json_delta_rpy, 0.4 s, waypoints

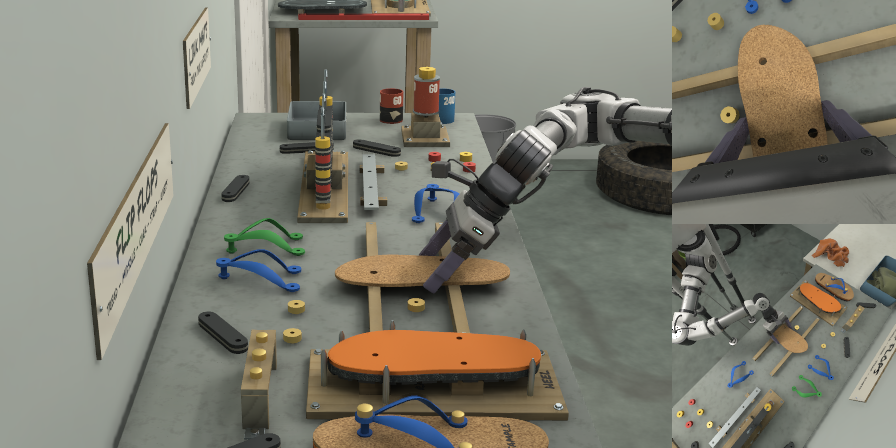R 730 -18 29, 59 -5 -81, -8 -100 0, 100. Camera 975 1447 711, -6 -92 -38, -100 7 0

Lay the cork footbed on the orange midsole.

{"arm": {"position": {"x": 4.9, "y": 46.2, "z": 51.7}, "rotation": {"roll": -0.1, "pitch": 0.0, "yaw": 0.0}, "grip": 0.88}}
